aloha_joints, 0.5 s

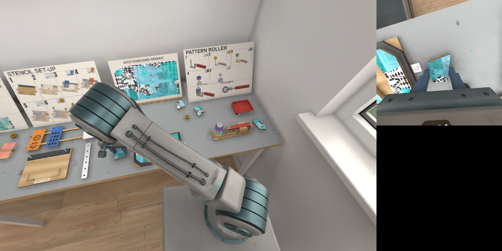R joints -62 54 -13 93 19 35 41, 398 440 822, 0 1 -100, 6 100 1, 44. Torso joints 563. Base. Camera -5 143 1564, 58 -6 -82, -10 -99 0
[-1.078, 0.936, -0.236, 1.622, 0.339, 0.620, 0.716, 0.40, 0.563, 0.000, 0.000, 0.000]

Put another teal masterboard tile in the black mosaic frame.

[-1.056, 0.826, -0.247, 1.698, 0.310, 0.655, 0.678, 0.39, 0.563, 0.000, 0.000, 0.000]
